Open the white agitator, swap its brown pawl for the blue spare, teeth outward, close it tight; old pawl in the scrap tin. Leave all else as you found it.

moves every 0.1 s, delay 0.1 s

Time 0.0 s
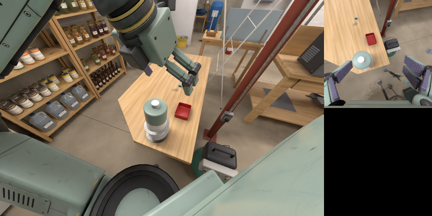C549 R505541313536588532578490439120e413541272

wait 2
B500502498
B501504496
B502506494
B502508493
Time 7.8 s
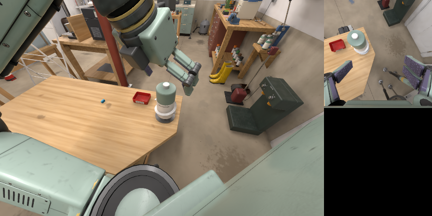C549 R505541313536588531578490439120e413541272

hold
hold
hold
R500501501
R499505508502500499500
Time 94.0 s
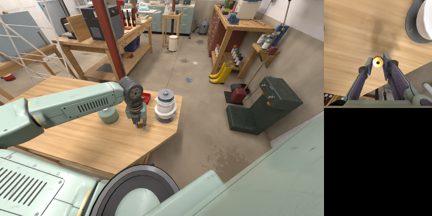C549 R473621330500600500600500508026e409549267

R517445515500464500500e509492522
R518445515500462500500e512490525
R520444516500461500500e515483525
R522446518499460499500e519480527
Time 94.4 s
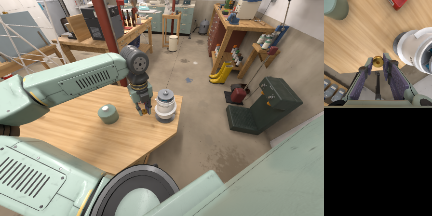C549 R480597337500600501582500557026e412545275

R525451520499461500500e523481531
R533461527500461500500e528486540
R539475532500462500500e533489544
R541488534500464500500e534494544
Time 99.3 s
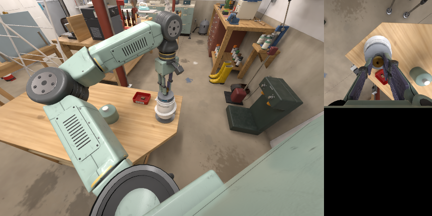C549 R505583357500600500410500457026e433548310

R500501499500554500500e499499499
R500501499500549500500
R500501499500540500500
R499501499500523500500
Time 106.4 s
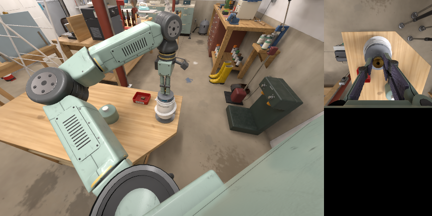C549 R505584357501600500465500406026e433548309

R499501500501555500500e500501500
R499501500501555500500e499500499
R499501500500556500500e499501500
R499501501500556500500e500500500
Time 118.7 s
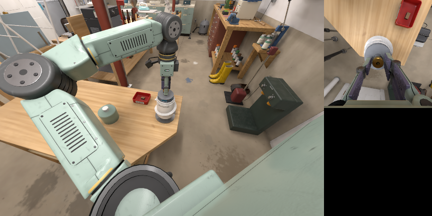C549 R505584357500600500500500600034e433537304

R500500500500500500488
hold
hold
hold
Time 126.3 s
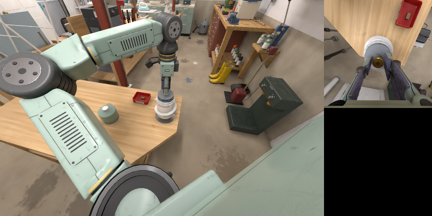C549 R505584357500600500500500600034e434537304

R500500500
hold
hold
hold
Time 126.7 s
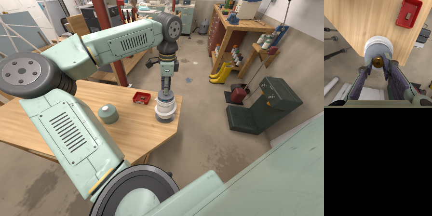C549 R505584357500600500499500600027e434537304

hold
hold
hold
hold
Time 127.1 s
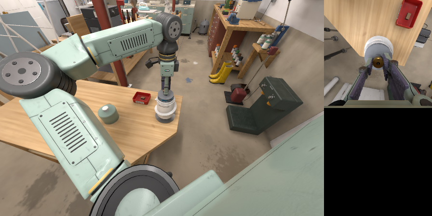C549 R505584357500600500499500600026e433537304

hold
R500500501500515500500
R500500501500531500500e497516508
R500500501500543500500
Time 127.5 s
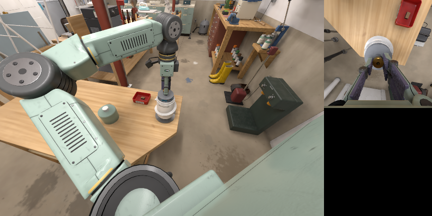C549 R505584357500600500508500600025e433538304

R500500501500549500500
R500500500500551500500
R500500500500552500500
R500500500500552500500e499507503
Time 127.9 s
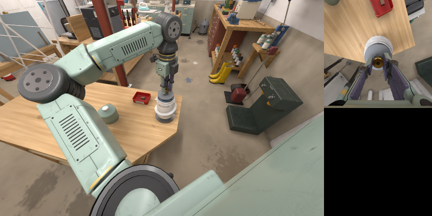C549 R505584357500600500570500572025e432546308

R500500500500552500500
R500500500500551500500e499500499
R500500500500552499500e499500499
R500500500500552500500e499498498
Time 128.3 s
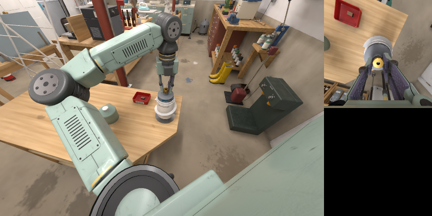C549 R505584357500600500600500502025e433548310

R500500500500552500500e499502500
R500500500500552500500e499498498
R500500500500551500500e499500499
R500500500500550500500e499500499
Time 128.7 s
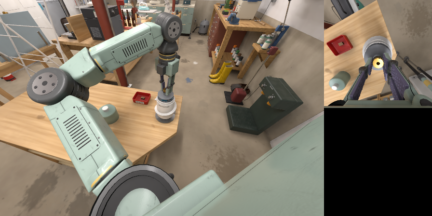C549 R505584357500600500565500424025e433548309

R500500500500550500500e499502500
R499500500500552500500e499500499
R499501500500551500500e499500499
R499501500500551500500e499503501
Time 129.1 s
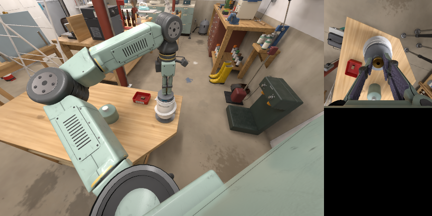C549 R505584357500600500503500400025e433548309

R499501500500552500500e498501499
R499501500500552500500e499501499
R499501500500550500500e499499498
R499501500500548500500e499502500
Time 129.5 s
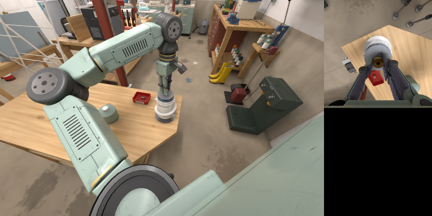C549 R505584357500600500425500433025e433548309

R499501500500544500500e499497498
R499501500500538500500
R499501500500534500500e499504501
R499501500500530500500e499504501
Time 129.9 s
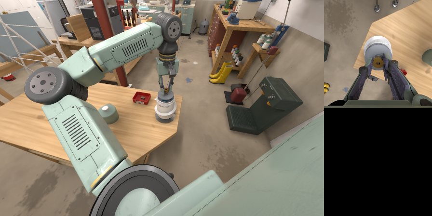C549 R505584357500600500402500483026e432548309

R499500500500525500500e500494497
R499500501500517500500
R499500501500512500500
R499500501501509500500
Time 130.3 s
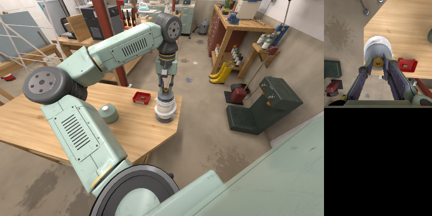C549 R505584357500600500401500517026e432547309

R499500501501508500500
R499500501500507500500
R499500501500508500500
R499500500500513500500
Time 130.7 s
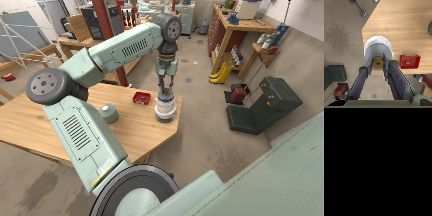C549 R505584357500600500404501528026e432548309

R499500500500518500500
R499500500500515500500
R499500500500510500500
R499500501500508500500
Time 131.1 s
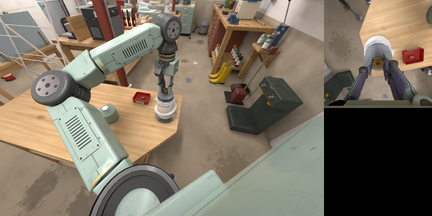C549 R505584357501600500412501547026e432550311

R499500501500507500500
R500500501501507500500e500498499
R500500501501506500500
R500500501500504500500
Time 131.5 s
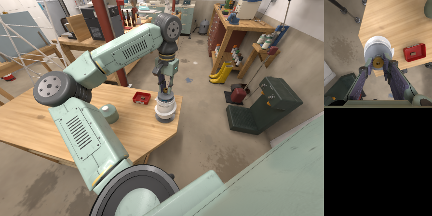C549 R505584357501600500417501555026e432551311

R499500500500502500500
hold
hold
R500500500500500500500
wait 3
R500500500500500500513
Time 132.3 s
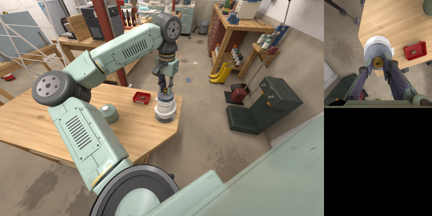C549 R505584357501600500418501558025e432551311

hold
hold
R500500500
R500496500
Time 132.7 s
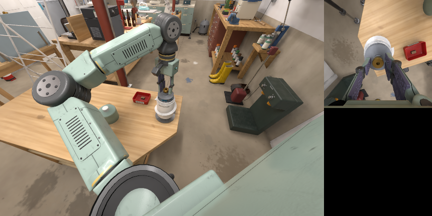C549 R505584357501600500418501558039e432551311

R500487500
R496480500501497500540
R487478498503486499540
R478482497505475498540
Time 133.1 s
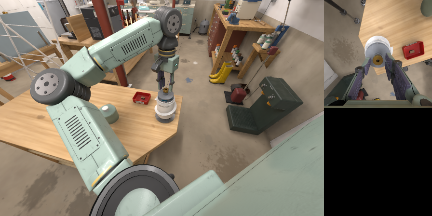C549 R504580357501600500418500557039e433548310

R470491496507467497540
R467499496508463496540
R466503495508461494540
R466504495507461492540
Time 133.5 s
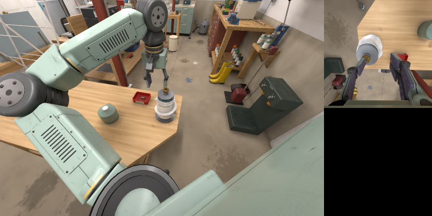C549 R493575356502599511401501514068e424545297

R466506495507462491540
R466508496507461490535
R467511496506462489500e481507457
R469512496506463488500
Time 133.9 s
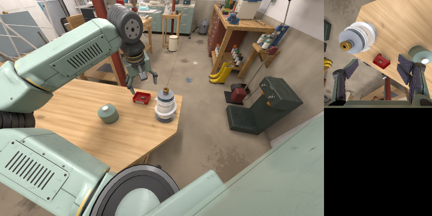C549 R478578353505597525411516457103e413547279

R469513496506463486500
R469514495506464485500
R468514495506464484500
R468513496505465483500
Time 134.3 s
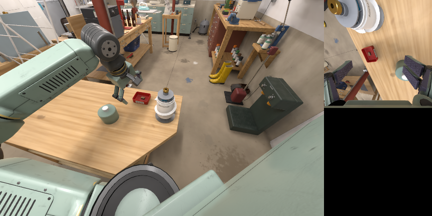C549 R464583352507593537453536420120e406553260

R468514496505465481500
R468514496505465480500
R469513495505467480500
R468513495505467478500
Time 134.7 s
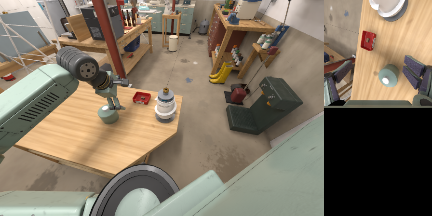C549 R450590350510587549511548413120e404563243

R469514495505468477500
R469514496504468476500
R468514496504469475500
R468513495504470474500
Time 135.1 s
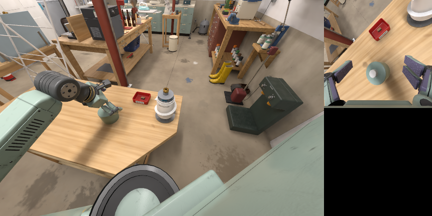C549 R436595348512579560566539436120e404575228

R469513495503472474500
R473512496503476477500
R479509497503482482500
R487505498502488488500
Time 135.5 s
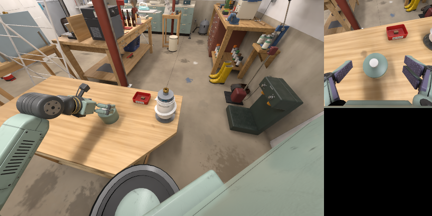C549 R422602346513570571597507475120e409590216

R494503499
R498501500500499499500
hold
hold
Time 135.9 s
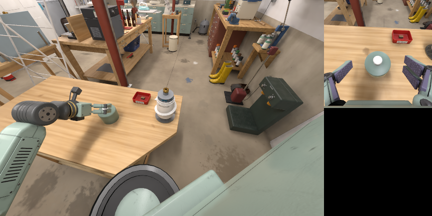C549 R419603345513568572598499482120e409591216

hold
R501509502
R501520505
R501531508
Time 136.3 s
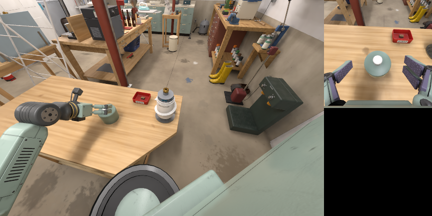C549 R420607346513568572598500482120e409593216

R501538510500500501500
R501538512
R502533513
R502526512499500500500
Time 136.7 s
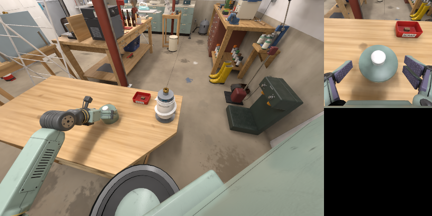C549 R420621351513568572598500482120e410599218

R502519510
R501509505
hold
R500500500
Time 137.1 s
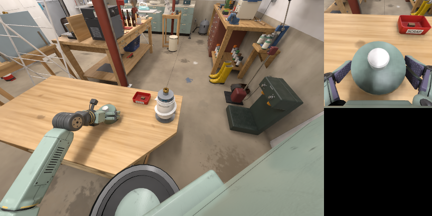C549 R421628354513568572598500482120e410603221

hold
R500500500500500500460
R500500500500500500460
R500500500500500500460
R500500500500500500460
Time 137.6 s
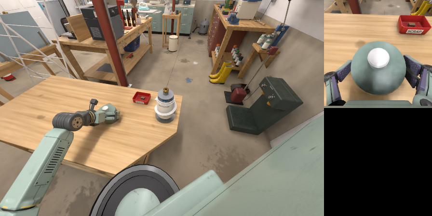C549 R421628354513568572598500482112e410603221

R500500500500500500460
R500500500500500500460
R500500500500500500490
R500500500500500500490
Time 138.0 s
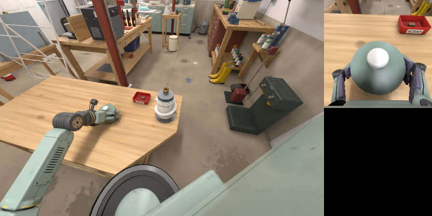C549 R421628354513568572598500482099e410603221

R500500500500500500490
hold
hold
hold
R500491500
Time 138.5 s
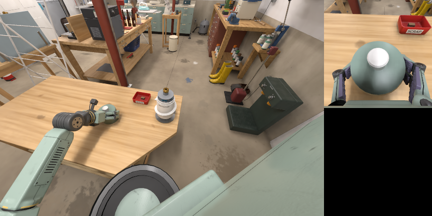C549 R421628354513568572598500482099e410603221

R502481500500501500500
R513471501500502500500
R525465502500504500500
R536463502499506501500
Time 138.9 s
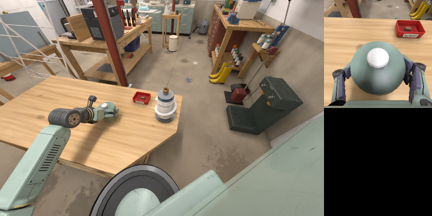C549 R423620354514568572598500481099e409599223

R542463502499507501500
R546463502499508500500
R547464502500508499500
R547465503500508499500
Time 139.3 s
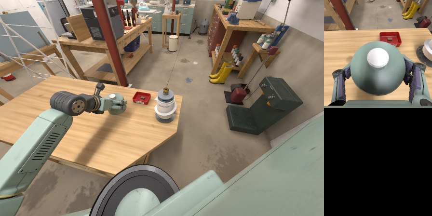C549 R440604355520570569596501471099e405588230

R545465503500508500500
R545465502500508500500
R546464502500508499500
R546464503500507499500
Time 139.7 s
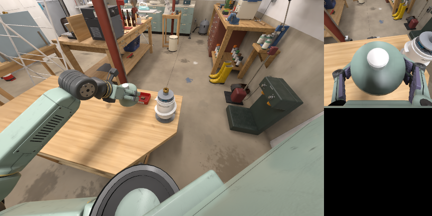C549 R461589356528570566592501460099e402576241

R547465503501507499500
R549471502501508499500
R552476502501509499500
R555485503501508499500
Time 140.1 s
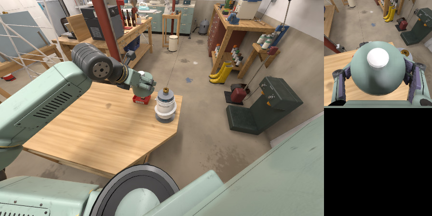C549 R481574357535570562587500450099e403564256

R554496503501507499500
R543509502501506499500e508494529
R526521501501504500500e503505518
R511527500
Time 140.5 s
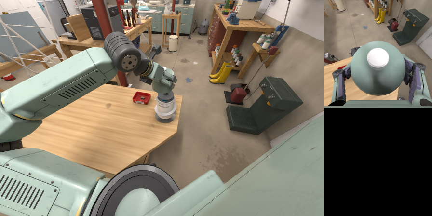C549 R503572358542569559581500442099e408556271

R503528500
R499524500
R499519500
R499510500
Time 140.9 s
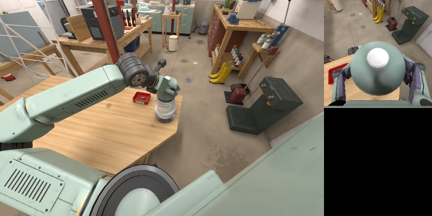C549 R507584358543569559580500440099e407560273

R500503499
hold
hold
hold
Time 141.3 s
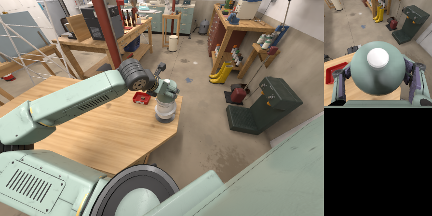C549 R507586358543569559580500440099e407562272

R499501500500500499500
R498503500
R499505500
R500505500
R500505500
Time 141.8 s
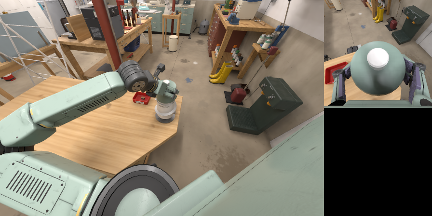C549 R506588358544568559580500440099e406563272

R500505500
R500505500
R500505500
R500505500
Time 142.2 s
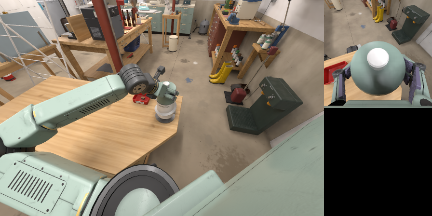C549 R506590358544568559580500440099e406564272

R499505500
R499508500
R500510500500500500500
R500512500
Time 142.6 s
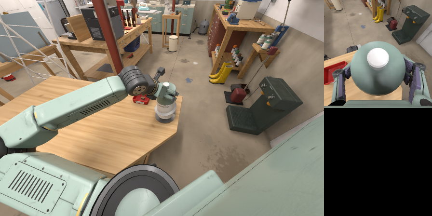C549 R506591359544568559580500440099e406565272

R500513500
R500514500
hold
hold
